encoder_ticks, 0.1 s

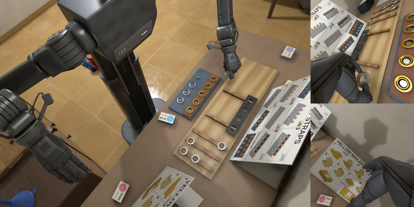R joints -67 67 95 135 89 -80 22, 330 -410 1196, 0 0 -100, 100 0 0, 81, tips 13 -10 103, 18 89 104, 3 90 105, -11 90 102, -24 88 86. L joints 41 79 -88 117 30 -22 37, 371 291 855, -1 1 -100, -84 54 2, 18, tips 13 -18 91, 14 -59 92, 6 -38 53, -9 -35 48, -18 -35 43. Torso joints 820. Base. Camera 653 -322 1690, -46 28 -84, 72 67 -17
1283,2805,3131,3584,3055,1132,2298,81,13,-10,103,18,89,104,3,90,105,-11,90,102,-24,88,86,2516,2948,1044,3375,2393,1802,2470,18,13,-18,91,14,-59,92,6,-38,53,-9,-35,48,-18,-35,43,820,0,0,2048

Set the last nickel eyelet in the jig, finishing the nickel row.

1282,2805,3131,3584,3054,1133,2298,81,13,-10,103,18,89,104,3,90,105,-11,90,102,-24,88,86,2307,2966,1123,3522,1994,1642,2880,3,14,-25,89,15,-52,89,6,-37,53,-9,-36,47,-18,-35,43,820,0,0,2048
